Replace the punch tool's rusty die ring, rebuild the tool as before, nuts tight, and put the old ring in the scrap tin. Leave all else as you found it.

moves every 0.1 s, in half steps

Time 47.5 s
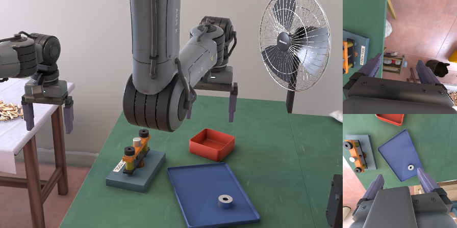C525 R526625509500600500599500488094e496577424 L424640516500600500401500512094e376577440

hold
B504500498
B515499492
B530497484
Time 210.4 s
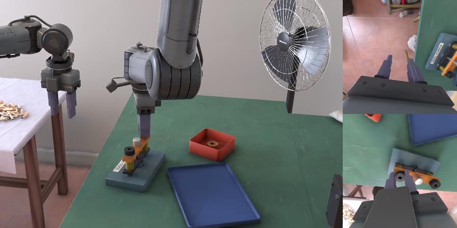C525 R484653540500600500507500400027e502577455 L427641542500600500596500471042e379575478

R499498498501612502500
R499498498501612502500e465496507
R499498498501612502500
R499496498501612502500
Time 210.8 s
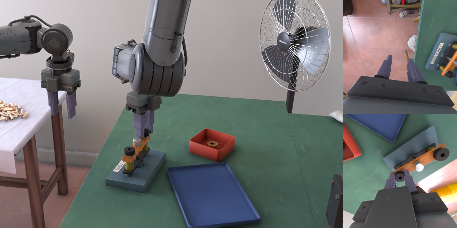C525 R484653540500600500430500429027e494576457 L427641542500600500596500471042e379575478

R499496498500612500500e470494507
R499496498500612500500e493498500
R499496498500602500500e500500497
R499496498500564500500
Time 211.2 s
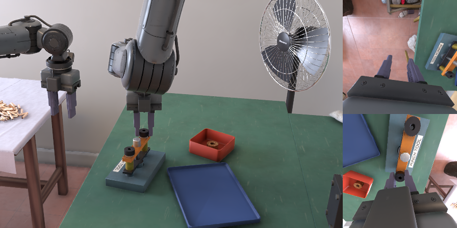C525 R483653540500600500400500497027e490575458 L427641542500600500596500471042e379575478

R499496498500524500500
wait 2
R499496498500500500510
R499496498500500500508
hold
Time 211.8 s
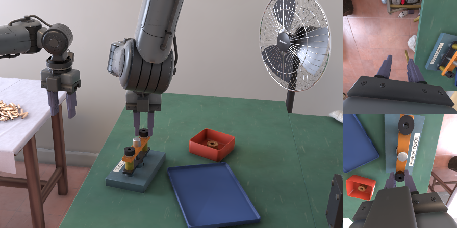C525 R483653540500600500400500502027e489575459 L427641542500600500596500471042e379575478

hold
hold
hold
R501500502500476500500
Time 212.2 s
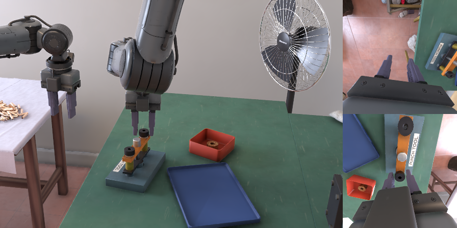C525 R483653539500600500400500502035e490575458 L427641542500600500596500471042e379575478

R501500502500430500500e539508485
R503500500500400500500
R502500499500390500500
R497500500501390502500
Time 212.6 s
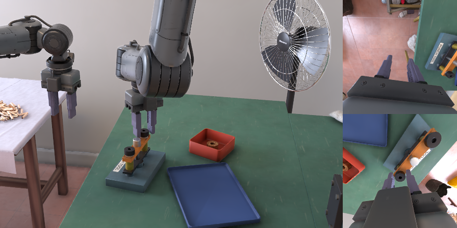C525 R484653540500600500420500440035e498576456 L427641542500600500596500471042e379575478

R500500500501392502500
R502500499500392500500
R500500500500392500500
R500500500500390500500
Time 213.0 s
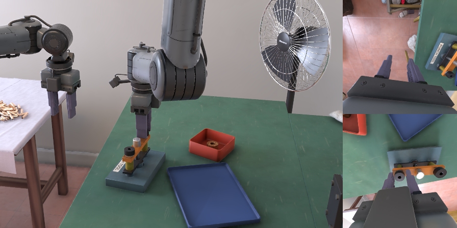C525 R483653539500600500491500400035e505577454 L427641542500600500596500471042e379575478

R500500500500392500500
R501500502498392501500
R501500502498392501500
R500500500500390500500e525498516
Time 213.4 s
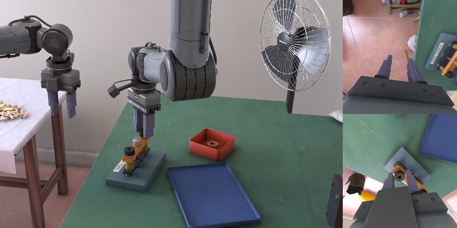C525 R484653540500600500568500427035e510577456 L427641542500600500596500471042e379575478

R497500500500390500500
R500500500498392501500
R498500501498392501500
R500502500498392501500e528496534
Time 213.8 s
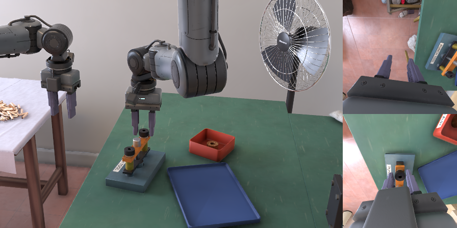C525 R483653540500600500600500502035e515576460 L427641542500600500596500471042e378575478

R500502500500390500500
R501500502500392500500
R500500500498392501500
R498500501498392501500
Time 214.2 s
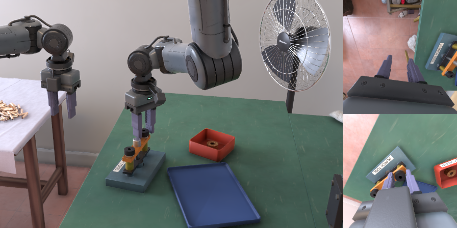C525 R483653540500600500565500576035e523574470 L427641542500600500596500471042e379575478

R500500500500392500500
R500500500500392500500
R502500499498390501500
R500500500498392501500
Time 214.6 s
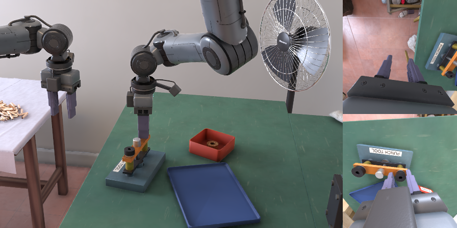C525 R483653540500600500488500599035e532569481 L427641542500600500596500471042e379575478

R498500501500392500500
R500500500500390500500
R500500500500390500500
R500500500500392500500
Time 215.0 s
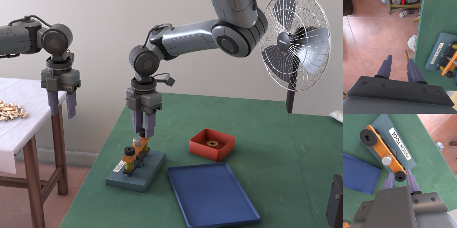C525 R483653540500600500418500557035e538562491 L427641542500600500596500471042e379575478

R500500500500392500500
R501500502500392500500
R498500501500390500500
R498500501500416500500
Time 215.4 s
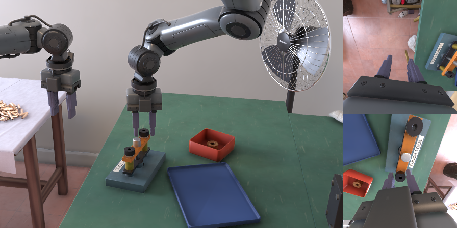C525 R484653540500600500402500478035e541555500 L427641542500600500596500471042e379575478

R498500501500460500500
hold
hold
R500500500498500501482
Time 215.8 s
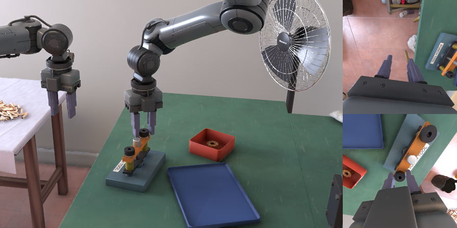C525 R483653540500600500408500461035e541554502 L427641542500600500596500471042e379575478

hold
hold
hold
R499500498
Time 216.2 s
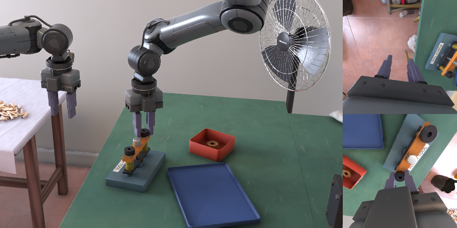C525 R483653540500600500408500461027e541554502 L427641542500600500596500471042e379575478

hold
hold
hold
R499500498500546500500
R499500498500594500500
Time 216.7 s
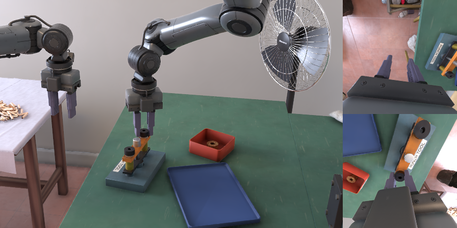C525 R483653540500600500401500484026e541555500 L427641542500600500596500471042e379575478

R499500498500610500500
R499500498500610500500e486534455
R499500498500610500500
R499500498500610500500
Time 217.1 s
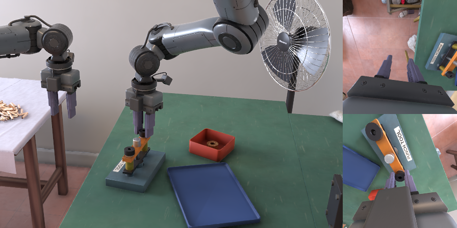C525 R484654540500600500422500562026e538562491 L427641542500600500596500471042e379575478

R499500498500610500500
R499500498500612500500
R499500498500612500500
R499500498500610500500
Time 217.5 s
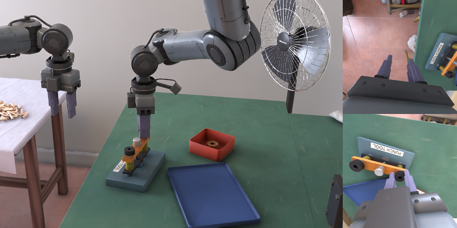C525 R484654540500600500494500600026e533568482 L427641542500600500596500471042e379575478

R497500500500612500500
R497500500500612500500
R497500500501612502500
R497500500501612502500
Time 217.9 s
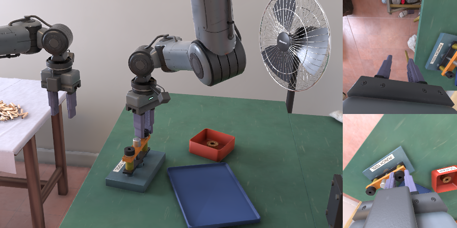C525 R484654540500600500570500571026e524573472 L427641542500600500596500471042e379575478

R499500498500610500500
R499500498501610502500
R499500498501612502500
R499500498500612500500
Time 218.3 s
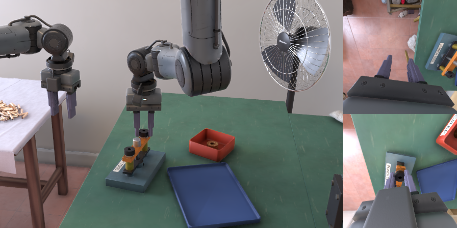C525 R483654540500600500600500496026e517576462 L427641542500600500596500471042e379575478

R500500500498612501500
R500500500498612501500
R500500500500610500500
R500500500501610502500
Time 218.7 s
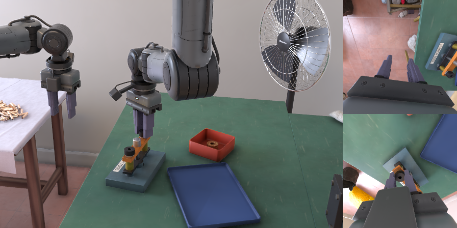C525 R483654540500600500564500423026e511577457 L427641542500600500596500471042e379575478

R500500500501612502500
R500500500501612502500
R500500500501612502500
R500500500501610502500
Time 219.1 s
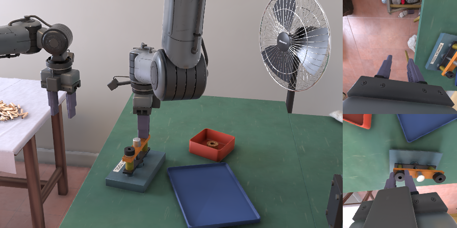C525 R483654540500600500485500401026e505577455 L427641542500600500596500471042e379575478

R499500498501610502500e474498499
R499500498500612500500
R499500498500612500500
R499500498500612500500
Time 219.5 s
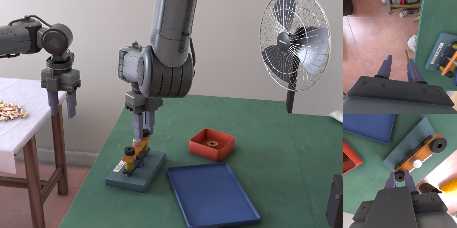C525 R483654540500600500417500445026e498576456 L427641542500600500596500471042e379575478

R499500498500612500500
R499500498500604500510e460494510
R499500498500566500508
hold
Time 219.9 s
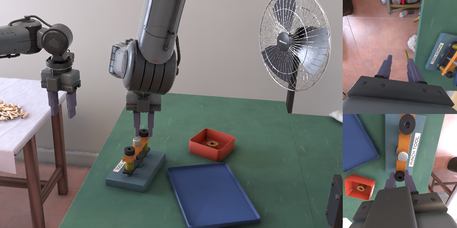C525 R483654540500600500400500501030e491575458 L427641542500600500596500471042e379575478

hold
hold
hold
hold
hold
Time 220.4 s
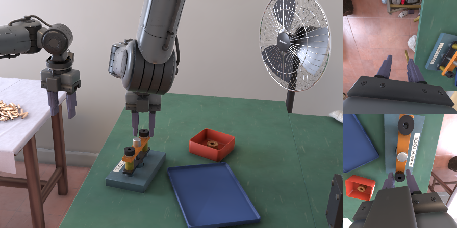C525 R483654540500600500400500501034e490575458 L427641542500600500596500471042e379575478

hold
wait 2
R500500500500454500500
R500500500500408500500
R502500499500392500500
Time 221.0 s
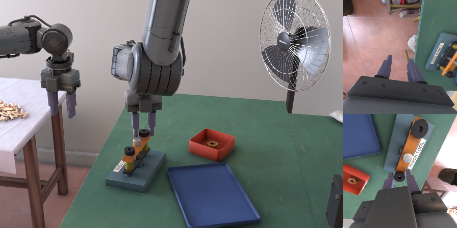C525 R483654540500600500405500468034e495576457 L427641542500600500596500471042e379575478

R500498500501392502500
R498500501501390502500e540504487
R500500500500390500500
R503500500500392500500
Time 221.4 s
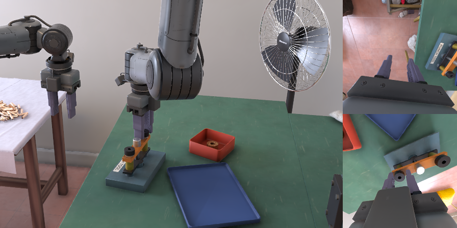C525 R483654540501600500461500408034e504577455 L427641542500600500596500471042e379575478

R500500500500392503500
R500500500500392503500
R500498500500392500500
R498498501500390500500
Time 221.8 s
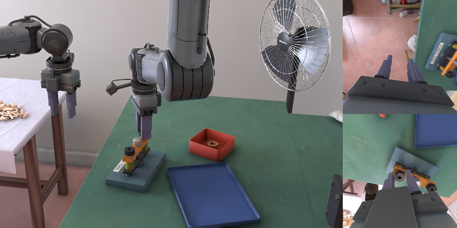C525 R483654540500600500542500409034e509577455 L427641542500600500596500471042e379575478

R500500500500390500500
R500502500500392500500
R500500500498392501500e525496526
R498500501498392501500
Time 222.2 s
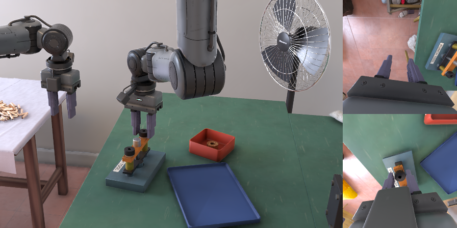C525 R483654539500600500596500471034e514576460 L427641542500600500596500471042e379575478

R501500502500392500500
R500500500500392500500
R500500500498392501500
R500500500498392501500
